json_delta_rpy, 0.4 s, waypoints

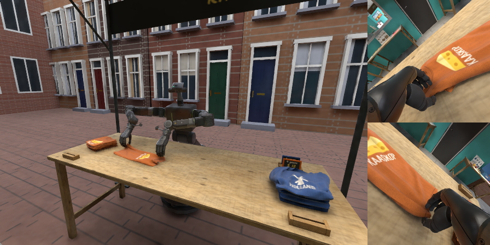R 546 -266 37, 0 0 -100, 100 0 0, 25, tips 15 27 125, 21 67 126, 4 67 125, -13 67 122, -28 69 110. L 580 93 38, 0 0 -100, -100 0 0, 29, tips 15 -25 124, 21 -68 126, 4 -69 125, -13 -69 122, -28 -71 109. Base. Camera 1568 746 545, -88 -41 -22, -42 91 0

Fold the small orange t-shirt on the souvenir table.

{"right": {"position": {"x": -2.2, "y": 0.3, "z": 44.8}, "rotation": {"roll": 0.1, "pitch": 0.0, "yaw": -2.2}, "grip": 0.39, "thumb": {"thumb_x": -0.1, "thumb_y": -7.9, "thumb_z": -0.2}, "index": {"index_x": 0.0, "index_y": 7.9, "index_z": -0.1}, "middle": {"middle_x": 0.0, "middle_y": 7.8, "middle_z": 0.0}, "ring": {"ring_x": 0.5, "ring_y": 8.3, "ring_z": 0.0}, "little": {"little_x": -0.1, "little_y": 7.8, "little_z": 0.1}}, "left": {"position": {"x": 1.1, "y": -3.4, "z": 46.4}, "rotation": {"roll": 0.0, "pitch": 0.0, "yaw": -2.2}, "grip": 0.41, "thumb": {"thumb_x": 0.0, "thumb_y": 6.4, "thumb_z": -0.1}, "index": {"index_x": 0.0, "index_y": -7.0, "index_z": 0.0}, "middle": {"middle_x": 0.0, "middle_y": -6.6, "middle_z": 0.1}, "ring": {"ring_x": 0.0, "ring_y": -6.7, "ring_z": 0.0}, "little": {"little_x": -0.1, "little_y": -6.6, "little_z": 0.1}}}
